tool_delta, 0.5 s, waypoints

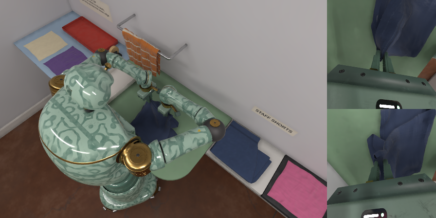R 16 989 554, -2 100 5, -66 3 -75, 12. L -90 986 646, 7 100 0, -65 4 -76, 9. Base. Camera 1129, 0 86 51, 100 1 0

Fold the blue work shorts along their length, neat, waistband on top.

R498516443505500500494 L504514443505500500496 B500500500
